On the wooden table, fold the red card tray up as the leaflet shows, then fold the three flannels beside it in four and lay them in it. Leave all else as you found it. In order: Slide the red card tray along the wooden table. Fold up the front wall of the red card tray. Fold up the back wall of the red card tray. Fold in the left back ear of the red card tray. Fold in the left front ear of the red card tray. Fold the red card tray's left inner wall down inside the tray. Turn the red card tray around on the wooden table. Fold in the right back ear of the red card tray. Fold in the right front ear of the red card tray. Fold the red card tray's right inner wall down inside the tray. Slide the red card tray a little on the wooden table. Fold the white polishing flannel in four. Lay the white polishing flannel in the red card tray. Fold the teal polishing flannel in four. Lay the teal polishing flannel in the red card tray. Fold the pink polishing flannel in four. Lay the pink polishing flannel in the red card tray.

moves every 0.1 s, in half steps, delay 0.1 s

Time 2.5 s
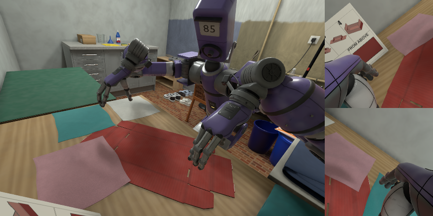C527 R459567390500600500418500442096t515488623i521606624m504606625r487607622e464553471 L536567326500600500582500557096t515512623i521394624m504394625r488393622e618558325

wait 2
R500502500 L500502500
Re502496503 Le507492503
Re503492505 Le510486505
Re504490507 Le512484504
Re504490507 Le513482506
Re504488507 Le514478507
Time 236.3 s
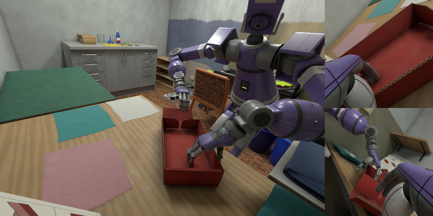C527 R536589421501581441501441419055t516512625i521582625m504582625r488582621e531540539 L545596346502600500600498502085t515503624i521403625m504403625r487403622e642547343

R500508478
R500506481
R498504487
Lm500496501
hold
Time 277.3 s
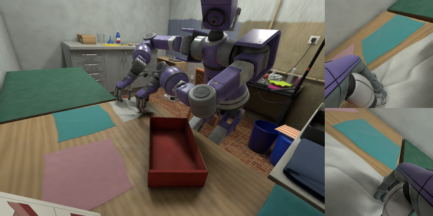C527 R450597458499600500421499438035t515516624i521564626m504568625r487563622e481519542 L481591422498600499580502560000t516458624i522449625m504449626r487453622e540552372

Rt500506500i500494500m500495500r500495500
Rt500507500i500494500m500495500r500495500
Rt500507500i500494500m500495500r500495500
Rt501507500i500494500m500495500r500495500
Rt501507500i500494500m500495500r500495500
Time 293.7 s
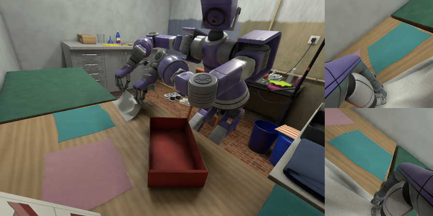C527 R450580458499600500421499438000t515536624i521549625m504551625r488547622e485517546 L479579419498600499580502560000t516458624i522449625m504449626r487453622e536541369

hold
hold
hold
R499490498 L498490497e498488497
R498478497 L497480495e494474494
R498474497 L497474495e495470492
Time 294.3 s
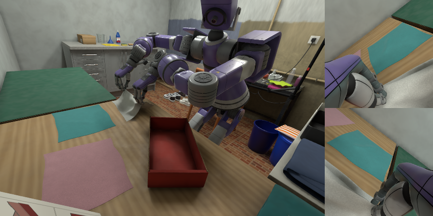C527 R449578457499600500421499439000t515536624i521549625m504551625r488547622e485517546 L479578419498600499580502560000t516458624i522449625m504449626r487453622e536540368

R498476497 L498476494e496470493
R498474497 L496474493e497470492
R497476495 L496476493e497470492
R493480490 L492480488e499470491
R488486486 L489486483e502478492
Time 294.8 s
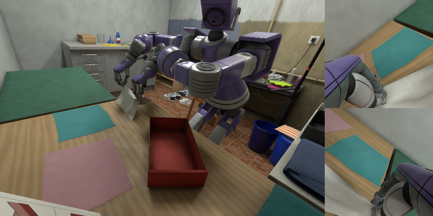C527 R449572456499600500421499439000t515536624i521549625m504551625r488547622e485516546 L478571417498600499580502560000t516458624i522449625m504449626r487453622e535532366

R486488483 L485486481e503482491
R485488481 L484486482
R486486483 L485488481
R485488484 L485488481
R481494479 L482492476
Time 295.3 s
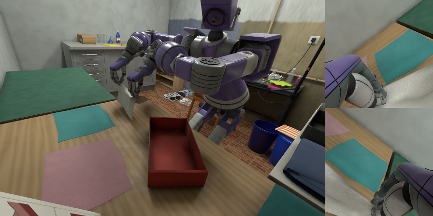C527 R445568451499600500421499438000t515536624i521549625m504551625r488547622e481514541 L474568412498600499580502560000t516458624i522449625m504449626r487453622e536527364

R478498474 L478498474
R477500472e481486472 L475502473
R477502472e481484472 L475502473
R475502473 L477502472
R478502474 L477500472
